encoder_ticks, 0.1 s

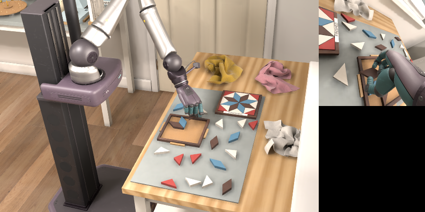R joints -63 57 -49 119 67 5 6, 484 68 41, 0 0 -100, 79 -61 0, 15, tips 17 26 107, 17 67 108, 6 44 67, -10 41 59, -22 41 54. Torso joints 685. Base. Camera 891 -1338 1123, -30 76 -57, 94 32 -7
1333,2701,1486,3406,2815,2107,2117,15,17,26,107,17,67,108,6,44,67,-10,41,59,-22,41,54,685,0,0,2048

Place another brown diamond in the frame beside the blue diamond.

1328,2764,1445,3398,2832,2159,2184,11,17,27,106,18,63,107,6,44,67,-10,41,60,-21,41,54,685,0,0,2048
